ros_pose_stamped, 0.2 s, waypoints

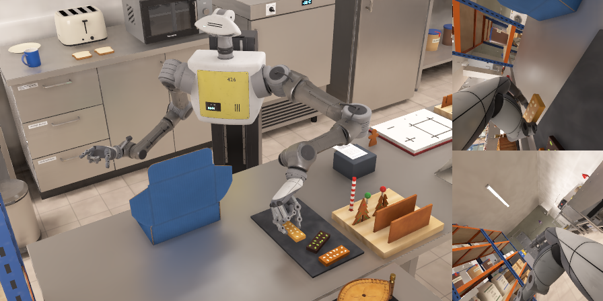R 259 -575 764, 99 14 3, 12 -93 34, 74, tips 9 -10 133, 17 112 134, 7 48 80, -11 44 71. L 782 355 921, 45 37 -81, -67 74 -3, 17, tips 15 -27 134, 17 -73 135, 7 -47 73, -11 -44 66. Base. Camera 1983 459 1897, -84 -21 -50, -22 98 -4
right_pose: {position: {x: 0.2593, y: -0.5747, z: 0.7638}, orientation: {x: 0.676, y: 0.168, z: 0.714, w: 0.075}}
right_gripper: {position: 0.0738}
right_thumb: {thumb_x: 0.0087, thumb_y: -0.0101, thumb_z: 0.1330}
right_index: {index_x: 0.0168, index_y: 0.1123, index_z: 0.1339}
right_middle: {middle_x: 0.0065, middle_y: 0.0475, middle_z: 0.0803}
right_ring: {ring_x: -0.0109, ring_y: 0.0437, ring_z: 0.0714}
left_pose: {position: {x: 0.7820, y: 0.3549, z: 0.9213}, orientation: {x: -0.344, y: 0.886, z: 0.097, w: 0.294}}
left_gripper: {position: 0.0168}
left_thumb: {thumb_x: 0.0147, thumb_y: -0.0271, thumb_z: 0.1338}
left_index: {index_x: 0.0168, index_y: -0.0735, index_z: 0.1354}
left_middle: {middle_x: 0.0073, middle_y: -0.0467, middle_z: 0.0732}
left_ring: {ring_x: -0.0106, ring_y: -0.0437, ring_z: 0.0655}
base: {forward: 0.0000, left: 0.0000, turn_left: 0.000}

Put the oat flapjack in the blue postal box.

right_pose: {position: {x: 0.2592, y: -0.5748, z: 0.7638}, orientation: {x: 0.675, y: 0.168, z: 0.714, w: 0.074}}
right_gripper: {position: 0.0739}
right_thumb: {thumb_x: 0.0088, thumb_y: -0.0099, thumb_z: 0.1331}
right_middle: {middle_x: 0.0066, middle_y: 0.0475, middle_z: 0.0802}
right_ring: {ring_x: -0.0103, ring_y: 0.0434, ring_z: 0.0716}
left_pose: {position: {x: 0.7785, y: 0.3521, z: 0.9414}, orientation: {x: -0.344, y: 0.887, z: 0.098, w: 0.292}}
left_gripper: {position: 0.0018}
left_thumb: {thumb_x: 0.0158, thumb_y: -0.0461, thumb_z: 0.1288}
left_index: {index_x: 0.0192, index_y: -0.0541, index_z: 0.1300}
left_middle: {middle_x: 0.0073, middle_y: -0.0467, middle_z: 0.0710}
left_ring: {ring_x: -0.0106, ring_y: -0.0447, ring_z: 0.0625}
